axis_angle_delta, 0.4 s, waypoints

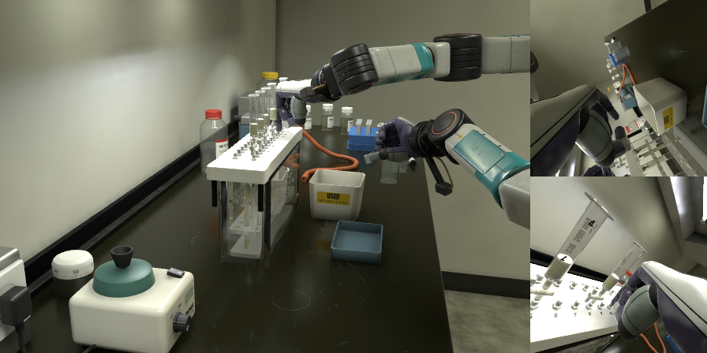R 715 -26 205, 34 -25 -91, 72 -55 42, 0, tips 21 45 80, 18 48 118, 6 37 87, -9 31 78, -20 32 71. L 539 -28 156, 92 -18 -34, 19 98 0, 0, tips 17 -34 104, 19 -62 105, 7 -36 87, -9 -32 78, -18 -32 70. Camera 495 1062 441, 21 -93 -29, -97 -23 1

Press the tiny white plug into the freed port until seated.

right position: 0.1 0.2 0.9; rotation: 0.10 0.96 0.27 0.4; thumb: 0.0 0.0 0.0; index: 0.2 -1.0 -0.5; middle: 0.0 0.0 0.1; ring: 0.0 0.0 0.0; little: 0.1 0.0 0.0
left position: 0.1 0.1 -0.1; rotation: -0.11 0.17 0.98 0.1; gripper: 0.0; thumb: 0.0 0.0 0.0; index: 0.0 0.0 0.0; middle: 0.0 0.0 0.0; ring: 0.0 0.0 -0.1; little: 0.1 -0.1 0.1
